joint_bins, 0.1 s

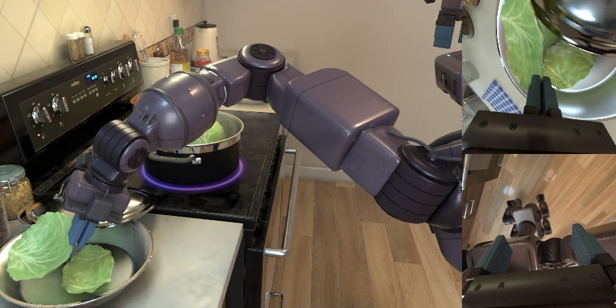R joints 150 84 -55 122 -37 114 -92, 438 -202 351, 0 0 -100, 0 -100 0, 94. L joints 141 35 107 106 90 52 53, 515 709 94, 11 49 -87, -18 -85 -50, 3. Torso joints 100. Camera -149 848 520, 76 -52 -40, -56 -83 1

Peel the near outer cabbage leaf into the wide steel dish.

128 128 128 128 128 128 128 255 127 127 129 128 129 127 128 11 128
